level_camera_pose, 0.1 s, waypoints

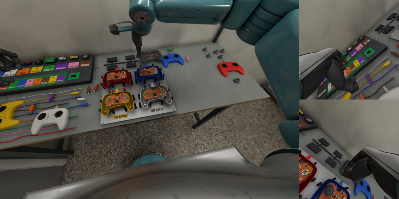R -49 284 420, 0 100 0, -19 0 98, 1, tips 15 34 124, 16 57 125, 7 44 67. L -458 259 247, 0 100 0, 19 0 -98, 28, tips 16 -17 107, 16 -77 108, 6 -43 74. Base. Camera 400, 0 86 51, 100 0 0
R488571355500600500481500598001t500500500i500500500m500500500 L386565312500600500519500402028t500500500i500500500m500500500 B500500500

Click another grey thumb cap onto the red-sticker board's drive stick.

R457572337500600500481500598000t500505499i501495499
